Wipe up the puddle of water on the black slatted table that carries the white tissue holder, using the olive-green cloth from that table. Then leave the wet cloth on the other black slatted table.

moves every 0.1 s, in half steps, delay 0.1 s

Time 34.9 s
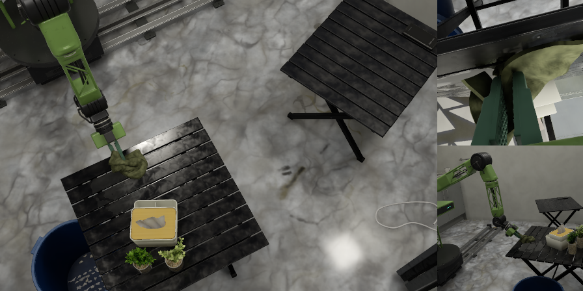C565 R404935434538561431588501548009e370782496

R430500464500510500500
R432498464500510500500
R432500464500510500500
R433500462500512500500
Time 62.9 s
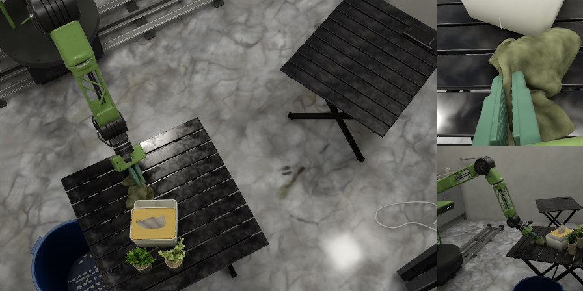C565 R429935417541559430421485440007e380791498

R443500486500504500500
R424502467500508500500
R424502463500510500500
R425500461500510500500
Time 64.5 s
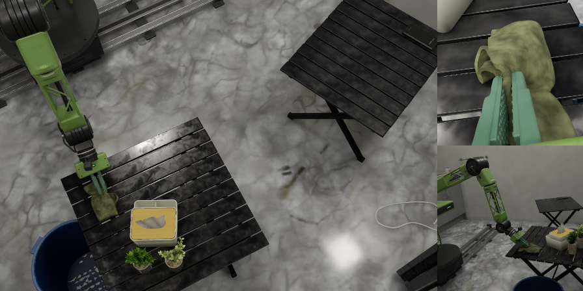C565 R398936408533559426415485450007e362789489

R574500537500490500500
R574500537500490500500
R577500539500490500500
R575500539500490500500
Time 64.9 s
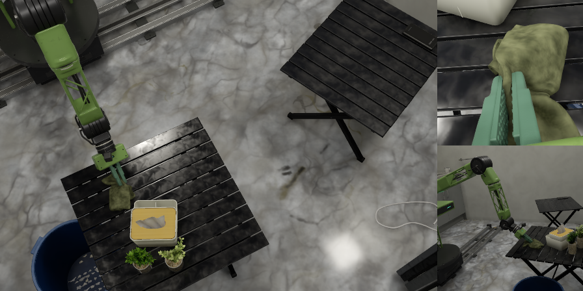C565 R415935416538558429418485444007e373789494

R575500539500490500500
R575500539502490500500
R574502537502490500500
R564500533500490500500
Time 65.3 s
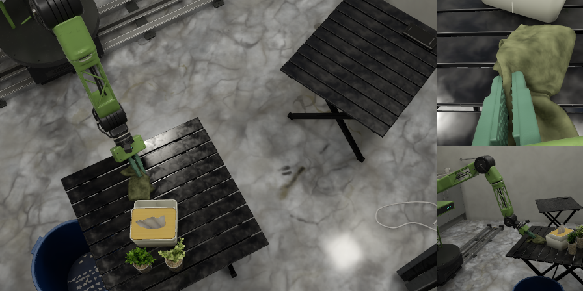C565 R432936425543559432423485438007e383789501

R548500525500492500500
R526500514
hold
hold
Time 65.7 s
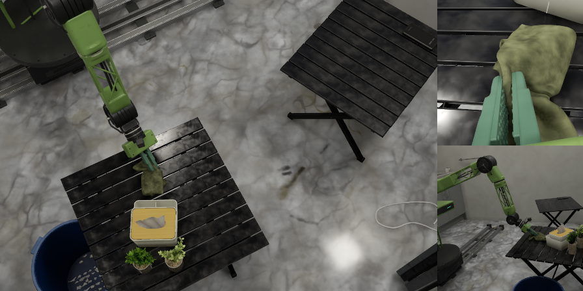C565 R438936428545559433424485436007e387789503

hold
hold
R500486500
R500470502
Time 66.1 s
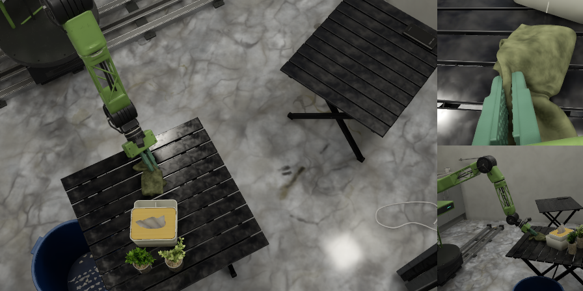C565 R438935428545559433425485436007e387788503

R500450502
R502438500
R503428495
R507424491500498498500
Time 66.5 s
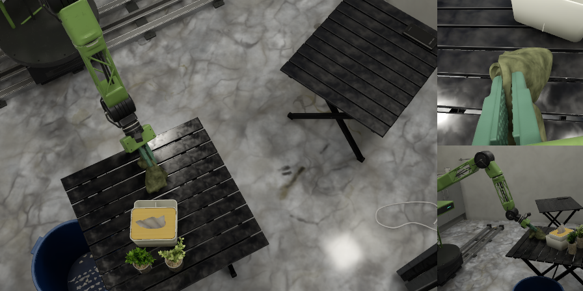C565 R438921428545559433425485436007e384777507

R512426484
R513434480498500498500
R515452479
R511468482
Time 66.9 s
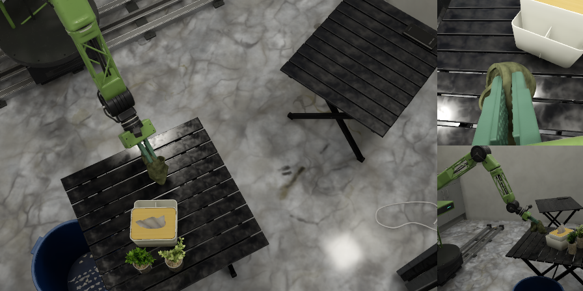C565 R441907424546558433425486436007e382768511

R506484489
R502494498
hold
hold
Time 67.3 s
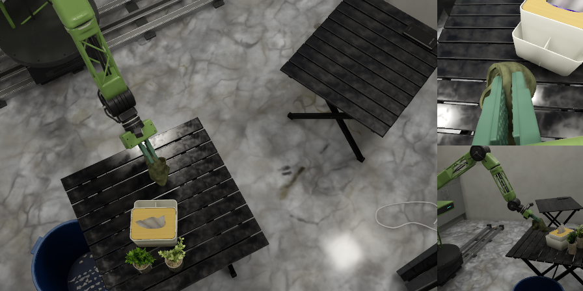C565 R442905423546557432425486436007e381767511

hold
hold
B500500505
B500500515
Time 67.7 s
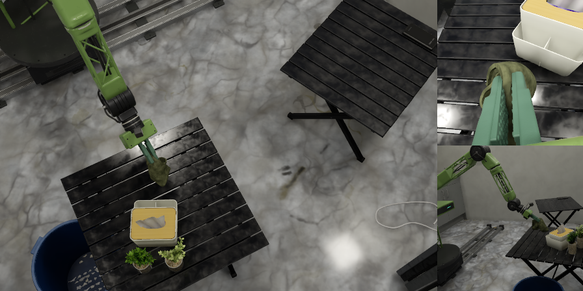C565 R443905424547557433425486436007e382767511

B500500528
B500500540
B500500551
B500500559
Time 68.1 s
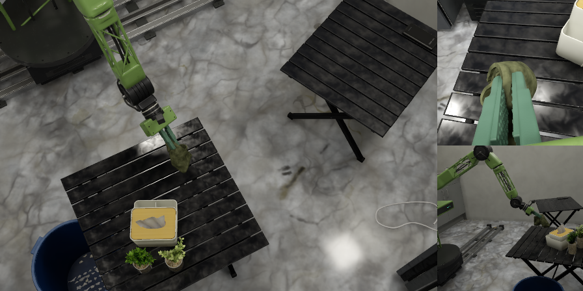C565 R469905444554557439433486427007e398767524

B500500566
B500500571
B500500574
B500500574
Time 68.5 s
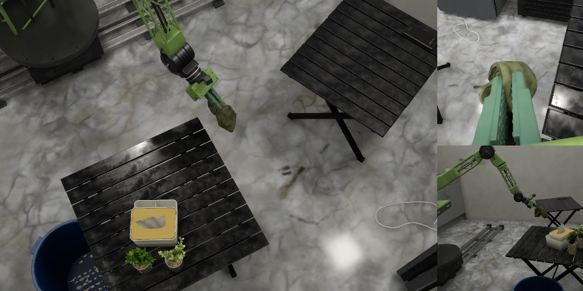C565 R509905488566558452450486415007e423767551

B500500571
B500500567
B500500561
B500500554
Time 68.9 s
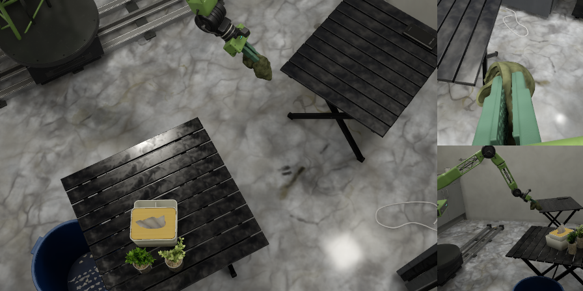C565 R538905538575558466469485406007e441767581

B500500544
B500500532
B500500520
hold
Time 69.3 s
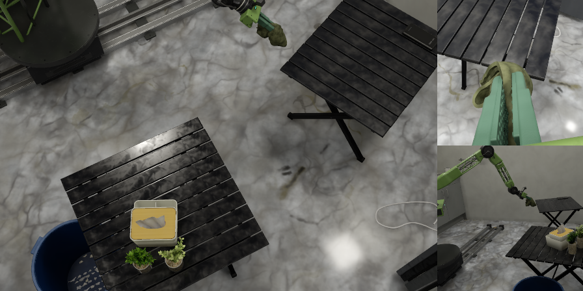C565 R549905565578557475479485403007e447767598

hold
hold
hold
hold
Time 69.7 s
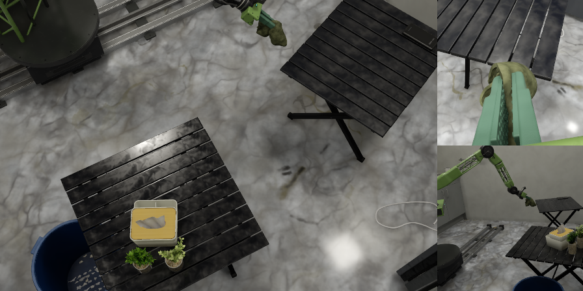C565 R549905565578557475479486403007e447767598

hold
hold
hold
hold
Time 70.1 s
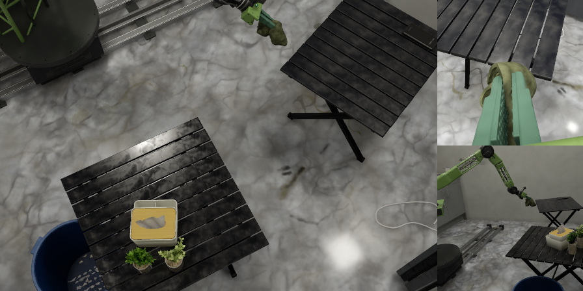C565 R549905566578557475479486403007e447767598

R516504496
R533508491
R552514486502500500500
R568516482
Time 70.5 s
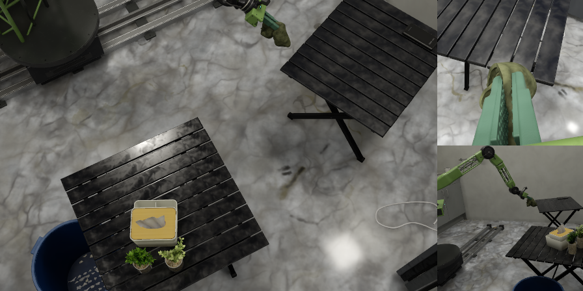C565 R556907564578558475479486403007e449772597

R578522478502500500500
R579520476
R579522476502502500500
R582522477
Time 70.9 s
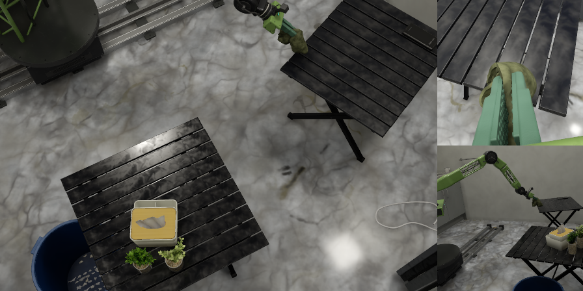C565 R573912558577559475478488403007e455785596

R582520477502500498500
R582520477502500498500
R582522477
R582522477502502500500
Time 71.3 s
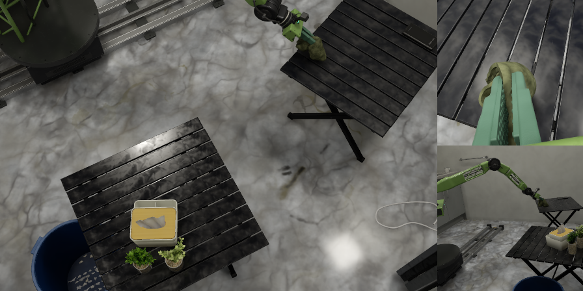C565 R592917553577559476478489403007e460803595

R578526478
R572530481
R553540488497498496500
R533548493495496497500
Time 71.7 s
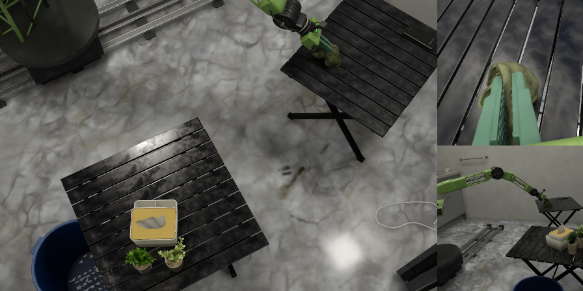C565 R607924549577559476478489403007e464825594

R518546499496496499500
R506540501496496499500
R500520502
hold
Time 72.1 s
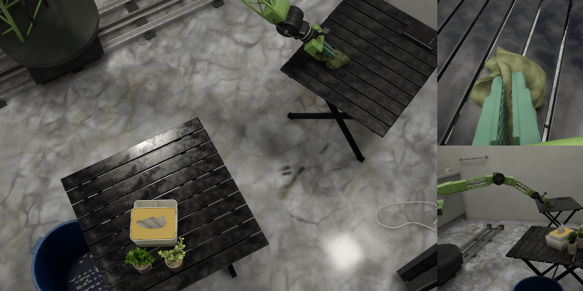C565 R609932549578557476480487403007e465835593

R500504502
hold
hold
R500500500500500500500
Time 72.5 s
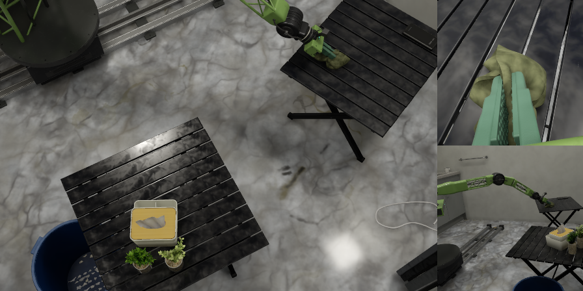C565 R609931549578557476480487403007e465835593

hold
hold
hold
R500504502500500500538
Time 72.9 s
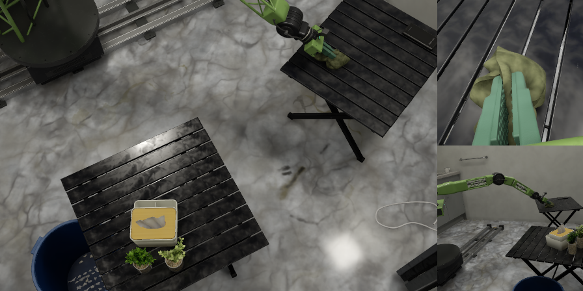C565 R609931548579557475479487403007e465835593

hold
hold
hold
hold
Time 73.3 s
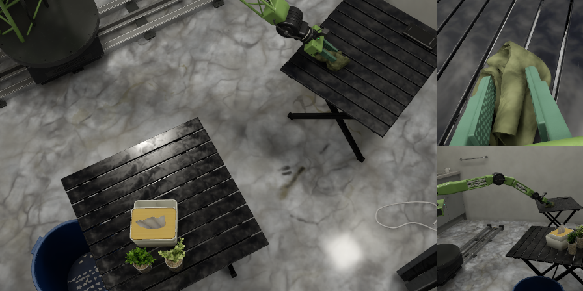C565 R609931549579557476479487403045e465835593

hold
R500500500500500502508
R496488501
R490470502500500500519
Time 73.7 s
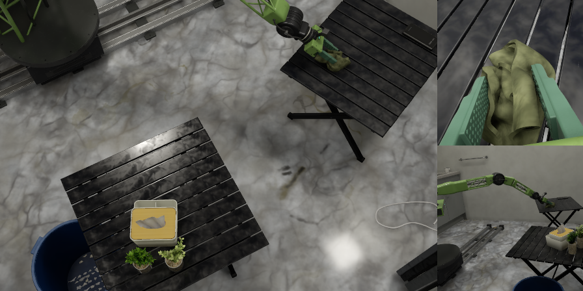C565 R609931549578557476480487403053e465833593

R481448505
R473434510500500500516
R458426515
R442430519500500502508
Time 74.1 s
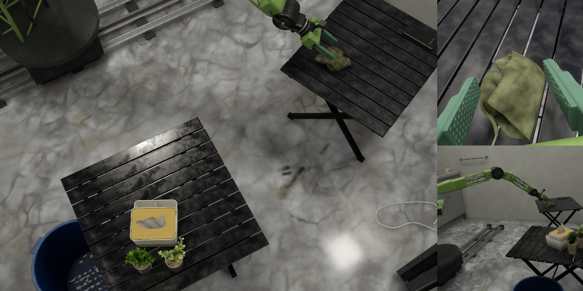C565 R602917551579557475480486403076e463814594

R432434520
R431440523500500502503
R442452519
R460466514
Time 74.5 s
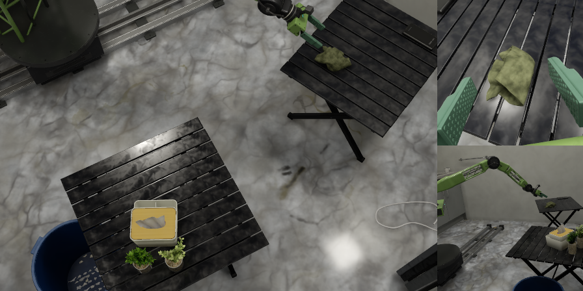C565 R588903555578557475479486403085e457790596

R479486507
R492494501
hold
R500502500
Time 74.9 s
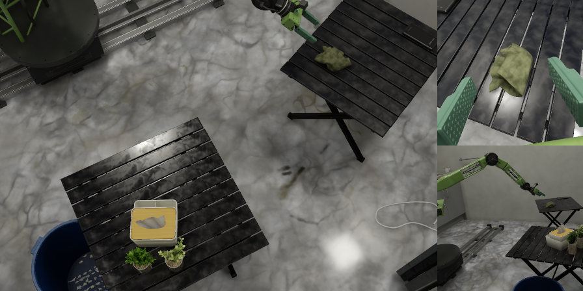C565 R585901556578557475480486403085e455786596

hold
hold
hold
hold
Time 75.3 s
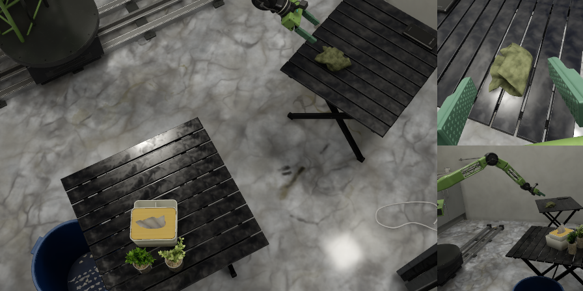C565 R585902556578558475480486403085e455786597

hold
hold
hold
hold
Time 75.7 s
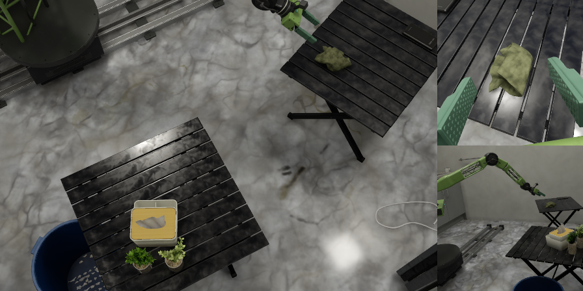C565 R585902556578558475480486403085e455786597

hold
hold
hold
hold
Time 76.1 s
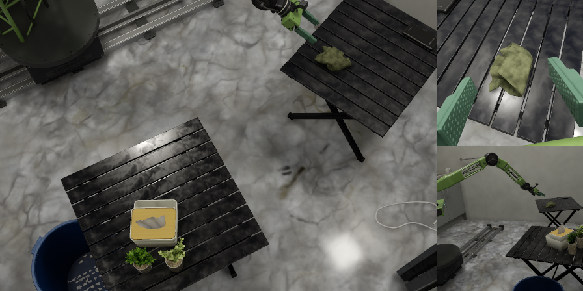C565 R585902556578558475480486403085e455786597

hold
hold
hold
hold
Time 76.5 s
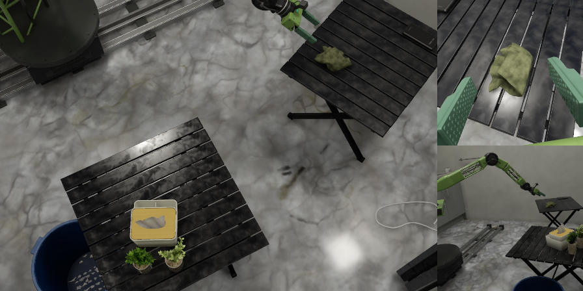C565 R585902556578558475480486403085e455786597

done
